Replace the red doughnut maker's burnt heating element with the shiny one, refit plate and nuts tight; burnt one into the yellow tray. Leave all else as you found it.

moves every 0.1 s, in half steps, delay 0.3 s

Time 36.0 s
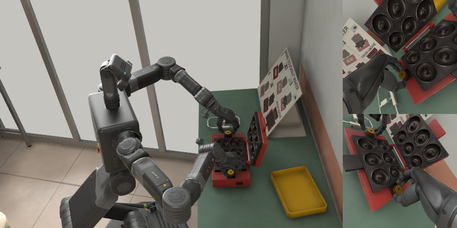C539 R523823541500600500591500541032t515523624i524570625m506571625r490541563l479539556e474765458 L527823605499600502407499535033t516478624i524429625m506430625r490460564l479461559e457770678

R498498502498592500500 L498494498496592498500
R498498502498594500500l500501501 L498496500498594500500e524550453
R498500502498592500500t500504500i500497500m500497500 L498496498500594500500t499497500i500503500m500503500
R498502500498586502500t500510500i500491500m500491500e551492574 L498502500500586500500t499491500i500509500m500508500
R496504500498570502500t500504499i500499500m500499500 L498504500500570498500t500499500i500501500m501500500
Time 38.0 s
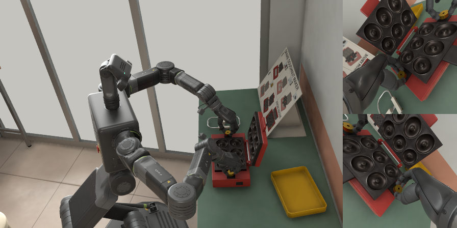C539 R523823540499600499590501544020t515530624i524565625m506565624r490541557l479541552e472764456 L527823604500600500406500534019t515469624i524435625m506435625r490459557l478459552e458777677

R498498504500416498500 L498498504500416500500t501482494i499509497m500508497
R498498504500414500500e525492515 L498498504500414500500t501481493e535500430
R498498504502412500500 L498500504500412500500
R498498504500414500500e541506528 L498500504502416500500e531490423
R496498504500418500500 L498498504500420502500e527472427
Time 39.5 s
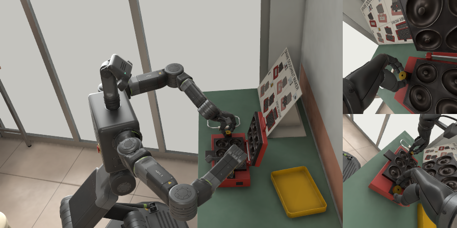C539 R523823541500600500511500599027t515525624i524567625m506568624r490543556l478542551e474765458 L527823605500600501423500437027t516475624i524433625m506433625r490457556l478458550e468768658

R498498500500588500500m500501500r500499504l500499504 L496498498498590500500t499501501r500502506l501502505
R496498502500590498500t500499501i500502501m500501501l500499503 L496498498498590500500i499499501r500501504l501503505
R498496502500592498500r500499506l501499506 L496498498498594500500r500503504l501501505
R500496502498592498500r500499505 L498496500498594500500r500502504l500500503
R500498502498590500500r500499504 L498496500498592500500l500500503
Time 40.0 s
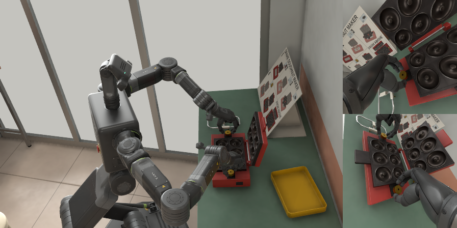C539 R523823541499600500574501567030t515524624i524569625m506569624r490542558l478541553e470766455 L527822605500600501400500505031t516476624i524431625m506430625r490458558l478459552e460769674

R498498502498590500500m500501500r500500502e571494559 L498496500498590500500i500499500
R498498500498592500500l500500501 L498496500498590500500r500499502
R498496500498594500500r500500501e574492579 L498494500498594498500l501500501
R498498500498594500500t500502500i499498500m500499500 L498496500498594498500i500502500e528556447
R498500500498590502500t500506500i499494500m500493500 L498500500498590500500t500494500i500507500m500505501
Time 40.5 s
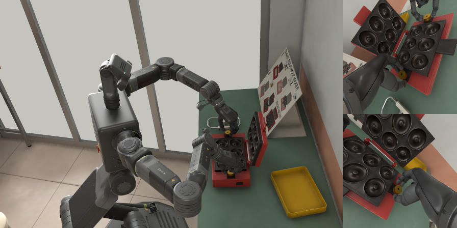C539 R523822541500600501600500499032t515523625i524571626m506570625r490540565l479540559e481766464 L527823605499600502431498572032t515477624i524430626m506429625r490461564l478461558e457772679

R496504502498580502500t500506500i500494500m500489500e547484572 L498504500498582500500t500490500m500510501
R496504502498558502500t500506500i500494500m500494500e532474555 L498502500500560500500t500495500i500507499m500505500
R496498502498530500500t500501499i500498499m500498499 Li500501499m500499499
Rt501509497i499495498m500495497r500500499l500500499 L496500502502508500500t500492498i499506499m500504498r500500499l500500499
Rt502517495i499492497m500491496r500500497l500500497 Lt501484495i499509498m500509497r500500497l500500497
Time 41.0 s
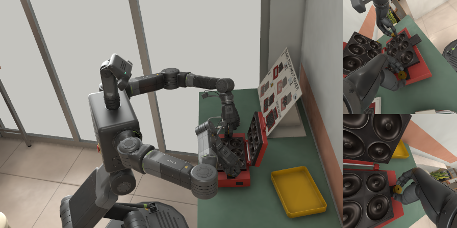C539 R523823541500600501573501431023t515528625i524566626m506566626r490540566l479539559e496764481 L527823605500600500498500600023t515472624i524434626m506434626r490460566l479461559e463781667

Rt502515496l501500497
R496498500498494500500t502517495i498491497m499490496r500500497 L496498502500494500500t501484495i499509497m500509497r500500497l501500497
R498498500500472500500t502514496i498492498m499491497r500500497l501501498e487480483 L496500502500470500500t501482494i498510497m500510497r500500497
R498498500500446500500l500500498 L496500502500444498500t501484495i498509497m500508497l501499498e472514549
R496498500500422500500t502516495i499491498r500500497l500500498e459484440 L496500502500422498500t502482494i498509497m499510496r500500497l500500498
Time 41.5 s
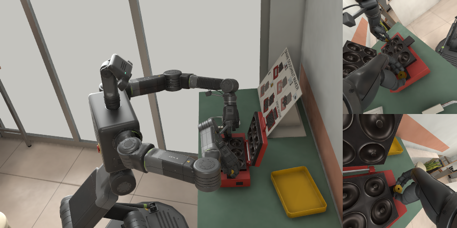C539 R523823541500600500563500422020t515530624i524564625m507565625r490540563l479540557e498762484 L527823605500600500512500599020t515470624i524436626m506435625r490460563l479461557e465780663

R496500502500408500500t501514496i499492498m500493497l500500498 L498500504500408498500t504480493i498511496m499511495l500500498
R498498502500404500500t500516495i499491497m500492496r500501497l500501498 L500500504500402500500i498510497r500499497l500500498
R498498502502402500500t500518494i498489497m500491496l500501498 L498500502500402500500m500511496l500499498e476490537
R498498502502402500500t501520493m500490496r500501498l500501498 L498500502498402498500i498511497
R498498502500404500500 L498500502498404498500r499499499l500499499
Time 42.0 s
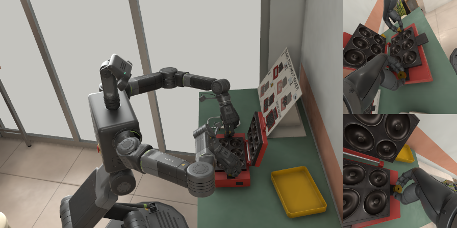C539 R523823541500600500591500459020t517530624i524565626m506564625r490540559l479540554e491759475 L527823605500600501466499594019t514470624i524436625m506435625r490460559l479460554e459781674

R498498502500406500500r499501499l500501499 L498500504500406498500
R498498502502408500500 L498500504500408500500
R496498502502410500500 L500500504500410500500i498512496r500499499l500499499
R496498502502414498500t501520493r500501499 L500500504500412500500
R498498502500416498500 L498500504502414500500
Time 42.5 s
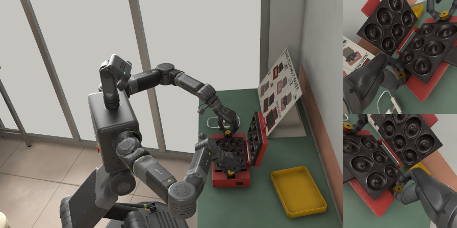C539 R523823541499600499593501537019t516530624i523564625m506564625r490541557l478541551e474763458 L527823604500600500409500541019t515470624i524436626m506435625r490459557l478459552e457779678

R498498502500416500500 L498500504502414500500e535498434
R498498504500414500500 L498500504502414500500
R498498504502414500500 L498500504502414500500
R496498504502414500500 L498500504500414502500t500479493m500508497r500499500e531484425
R496498504500418500500e544508534 L498500504500420502500e529458431
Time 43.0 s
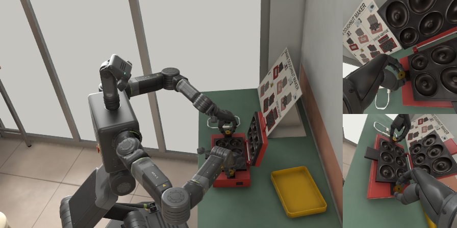C539 R523823540499600499539501592019t516530624i523564625m506564625r490543556l478542551e472764456 L527823604500600499407500463019t516471624i524436625m506436625r490458556l478458551e465780664

R496498504500432500500t500512497i499494498m500495498 L496498504502434500500t500488497i499506499m500505499e524450443
R496496504500458500500t500501500i500499500m500499500 L496498504502460500500t501499500i500501500m500501500r500501500e514466463
R496496502500496500500t500499500i500501500m500501500 L496496504500496500500t501500500i500499500m500499500e504468496
R496494502498538500500i500502500m500502500 L496496504500538502500t501501500i500498500m500498500e493470530
R496494500498568500500t500500499i500503500m500503500 L496494502500570502500t500501500i500497500m500497500
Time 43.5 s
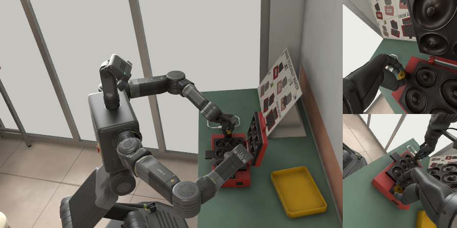C539 R523823541499600500481500598020t516529624i523563625m506563625r490543556l478542551e480765462 L527823604500600500444500417020t516471624i524437625m507436625r490457556l478458551e470775651

R496494500500582498500t500499500i500503500m500503500 L496496502500584502500i500497500m500497500
R496494500500588498500t500497500i500505500m500505500r500498502l500499501 L498494500500590500500t499503499i500495500m500496500r500501502l500501501
R498494502500588498500r500498506l501498505 L498494500498592500500t498503499m500496500r500501506l501502505
R498496502500588500500r500500505l500499503 L498496500498590500500t499502500r500501505l500502504
R498498502500586500500r500500503l501499505 L498498500498588500500l500500504
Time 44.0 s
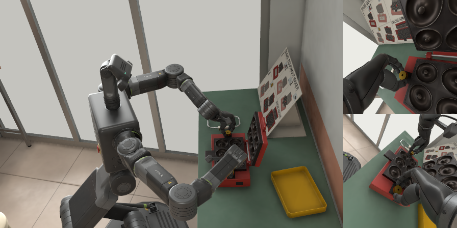C539 R523823541499600500511501599026t516525624i523567625m506567625r490543556l478542551e475765458 L527823605500600501423500437026t517475625i524433625m507433625r490458556l478458551e468769658

R498498502500588500500r500500502l500499504 L498498498500590500500r500500502l500501504
R498496502500590498500r500500502 L498496498500592500500r500500502l501501504e470500545
R498496502500592498500r500500502 L498496500498592500500r500500502
R500498502500592500500r500500502l501500501 L498496502498592498500r500500502
R500498502500592500500r500500502l501500501 L498496500498592498500r500500502
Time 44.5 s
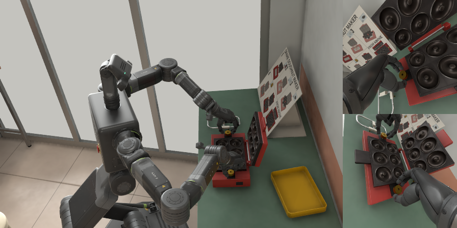C539 R523822541499600499574501567033t515523624i523571625m506570625r490541562l478540557e470765455 L527823605499600501400499505033t515477624i524430626m507429625r490460562l478460557e460770674

R500498500498590500500r500500502e569490557 L500494500498592498500r500500502
R498498500498590500500 L500496500498590500500
R498498500498594500500r500499501 L498496500498592500500
R496500502498594500500i500499500e570496583 L498498500498594500500t500499500i500501500m500501500e530552445
R498500500498590502500t500506500i500494500m500494500 L498498500498590500500t500494500i500506500m500506500
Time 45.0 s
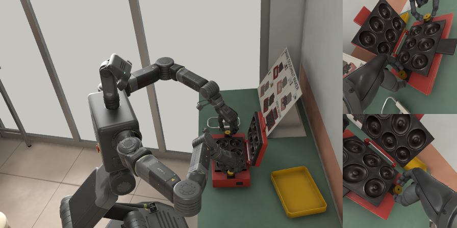C539 R523822541500600501600500498033t515523624i523571625m506570625r490541565l479539559e481765464 L527822605500600501431499572033t515477624i524430626m507429625r490460565l479461559e457772679

R498502500496582502500t500508500m500493500e547492568 L496504500500582500500t500490500m500510500
R496502500498560502500t500506499i500497499m500498499r500500499 L496502500500560498500t499495500i499506500m500505500
R496502502498532500500t501512497i500495498m500495498r500500497l500500498 L496502500500532500500t500496500i499501500m500499500
R496500500498496500500t502519493i499491497m500492496 L496502502500496500500t500494498i499503499m500503498
R496498502498462500500t502516495i499492498m500493498r500500497l501500497 L496500502502462500500t501486496i499507498m499508497r500500497l500499498
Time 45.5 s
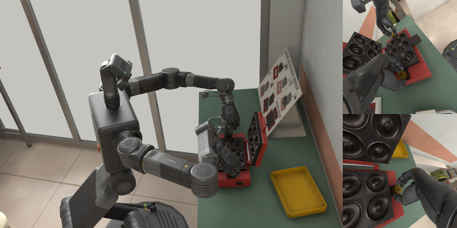C539 R523823541500600501572501431024t515527624i523566626m506566625r490540566l479539559e496764481 L527823605500600500499500600023t515472624i524433626m507434626r490460566l479461559e463780667

R498496500500432500500t502512497i499493499m500494499r500500497 L498498502502432500500t502479493i499511497m499512496l501500497
R498496500500412500500t501512497m500494498r500500497l501501498e451492428 L498496502500412500500t503482494i499510497r500500497l501500497
R498496500500402500500r500500497l500500498 L498496502500402498500t503480494m500512496r500500497l501500498
R498496502500402500500t501514496i499493498r500500497l500500498 L498496502500400498500t503480493i498510497r500500497l500500498
R498496502500404500500t501515495i499492497l500500498 L498496502498402498500r500500497l500500498
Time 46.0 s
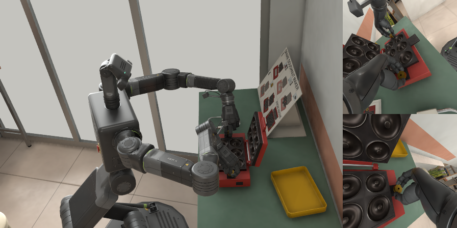C539 R523823541500600500583500444020t516530624i524565625m506565625r490540562l479539556e492763476 L527823605499600501483499598019t514470624i524436625m506435625r490460563l479461557e460781672

R498496500502404500500t501516495m500493497r500501498l500501498 L498494502498404498500t502481493r500500497l500500498e493488514
R498496500502402500500t502518494i498491497m500492497l500501498 L498494502500404498500
R498496500502404500500 L498496502500404498500r499499498l500499498
R498496502502408500500r499501499l500501499 L498496502500408498500
R498496502502414500500 L498496502500412498500
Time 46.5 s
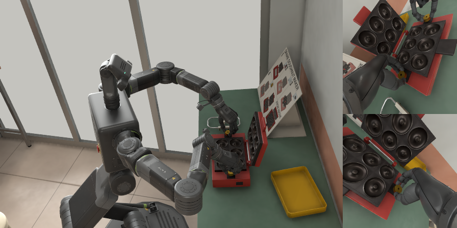C539 R523823541499600499598501522020t515530624i524564625m506565624r490540558l479540553e475765459 L527823605499600500416499555019t516469624i524435626m506435626r491460559l479461554e457777678

R498496502502416500500e490494494 L498496502500414500500t500481494r500499499l500499499e534496446
R498496502502416500500r500502499 L498496502500414500500
R498494502502414500500 L498496502500414500500
R498494502502416500500 L498496502500418500500r500499499l500499499
R498496504500422498500 L498496502500422500500t499485496i499507498m500507497e527498431
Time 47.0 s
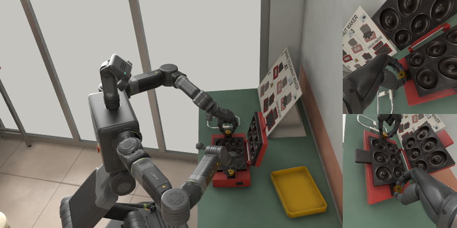C539 R523823540499600499563501578020t515530624i523565625m506565624r490541557l478541551e469765455 L527823605500600500400500490019t517470624i524435626m506436626r490459557l478459552e461778671

R496496504500436498500 L498498502502438500500t498486496i499506498r500499499e522488443
R496496504500462500500 L498498502502464500500
hold
R496496504500498500500 L496496504500498500500t501485496
Lt501483494i499506498m499508496
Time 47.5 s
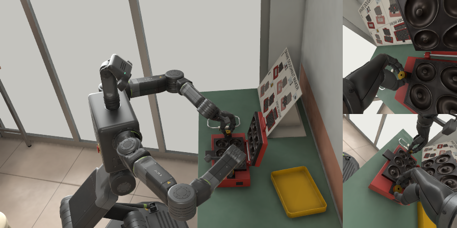C539 R523822540500600500502500600020t516530624i523565625m506564624r490543556l478542551e476764459 L527822604500600500427500431020t515471624i524436625m506436626r490458556l478458551e468777656

Lt502480494i499508498m499510496
R496486502 L498488502t501479493e502480500
R496474502 L498474504m500510496e504462500
R496464502 L498464504i498509497e504458500
R496462500 L498462502e502460500
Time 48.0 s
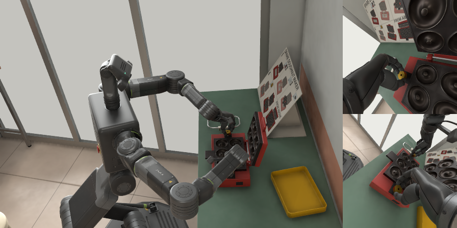C539 R523822541500600500496500600020t516529624i523564625m506564624r490543556l478542551e477764460 L527822604500600500432500427020t515471624i524436625m506436625r490457556l478458551e469777655

R497466488500502500500 L500466500500508500500t501485495i499506498m500508496e500460502
R499472472500504500500 L504468502500514500500t501486496m500507497e496462510
R498494452 L517478511500524500500e493474520
R497518438500504500500 L533486519500534500500e489486528
R497538432498504500500 L549502530500542500500e489504530
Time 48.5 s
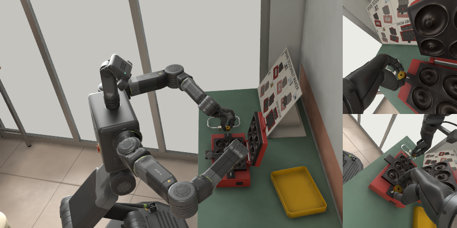C539 R523815540500600500496500600020t516530624i523564625m506564624r490543556l478542551e476763459 L527816605500600500431500428019t514470624i524436625m506436625r490457556l478458551e469768655

R495548434498506500500t500518494 L562514535500546500500t502485496m500508497e489520528
R495554440498506500500 L564528535498544500500t502483495i498507498m500509497
R497558442500506500500 L566534535498544498500t502481494i498508498m500510496
R498558450500506500500 L560542533500544498500t502480493i498509497
R496554460500506500500 L557548532500542498500
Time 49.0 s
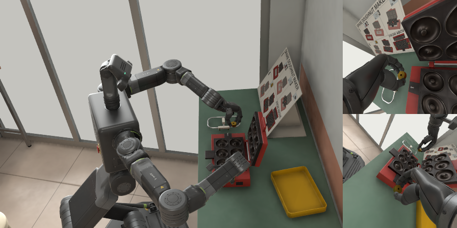C539 R523820526500600500500500600020t516530624i523564625m506564624r490543556l478542551e467765454 L536814609500600501413500450020t515471624i524436625m506435625r490457556l478458551e467766661

R497544476 L553552528500542498500
R497534488 L551554526498542498500
R498526498 L541550520498536498500
R498522502t502516495i499492498m500493497 L531544517500528498500
R498516502t501507498i500497499m500497499 L516536507500518498500
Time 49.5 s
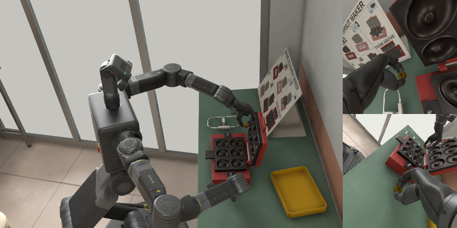C539 R523834515499600500505500600020t515530624i523564625m506564624r490543556l478542551e462768451 L551825617499600501401500484019t515470624i524436625m507435625r490457556l478458551e465773664

Rt500499500i500501500m500501500 L506530504
L500526500t502482495
Rt500498500i500502500m500502500 L498524502t501489497i499505498m499507497e502506494
Rt500498500i500502500m500502500 L498516502500500500500t500495499i500502500m500503499
Rt500495500i500505500m500504500 L498508502t500499500i500499500m500499500
